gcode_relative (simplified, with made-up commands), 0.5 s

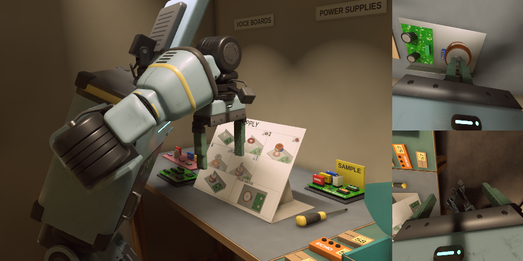R 368 -370 297, 0 0 -100, -57 -82 0, 110. L 358 614 66, 0 -1 -100, -58 81 -1, 10. Base. Camera 444 -1173 518, -15 97 -20, 99 15 -5

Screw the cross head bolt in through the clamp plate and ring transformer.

T2 G91 G1 X0.3 Y-0.4 Z-0.1 A0.3 B-0.1 C-58.3 S0.1
